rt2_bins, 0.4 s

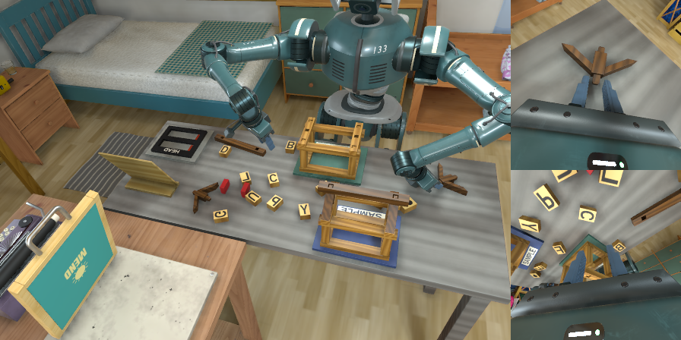R 408 -230 185, -27 16 -95, -52 -86 0, 39. L 282 308 24, -46 54 -71, 77 64 -1, 26. Base. Camera 1253 183 1001, -62 -35 -70, -38 92 -12

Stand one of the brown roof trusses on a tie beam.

0 128 128 128 128 128 128 165 126 131 124 128 128 128 195 128 128 128
